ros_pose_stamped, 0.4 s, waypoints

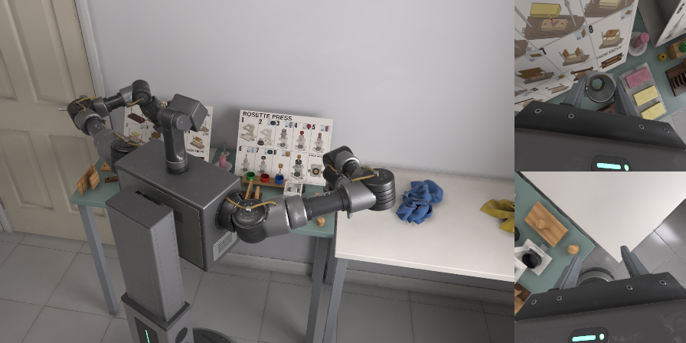R 540 -342 153, 30 -6 -95, -17 -99 1, 72. L 490 464 193, 43 -9 -90, -22 -97 0, 49. Base. Camera -741 -832 1368, 65 45 -61, 57 -82 1
right_pose: {position: {x: 0.5400, y: -0.3420, z: 0.1534}, orientation: {x: 0.984, y: -0.085, z: 0.156, w: 0.017}}
right_gripper: {position: 0.0719}
left_pose: {position: {x: 0.4904, y: 0.4643, z: 0.1933}, orientation: {x: 0.968, y: -0.110, z: 0.223, w: 0.023}}
left_gripper: {position: 0.0494}
base: {forward: 0.0000, left: 0.0000, turn_left: 0.000}

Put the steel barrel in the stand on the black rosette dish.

right_pose: {position: {x: 0.5399, y: -0.3422, z: 0.1534}, orientation: {x: 0.984, y: -0.085, z: 0.156, w: 0.016}}
left_pose: {position: {x: 0.5515, y: 0.3174, z: 0.1981}, orientation: {x: 0.944, y: -0.240, z: 0.219, w: 0.054}}
left_gripper: {position: 0.0394}
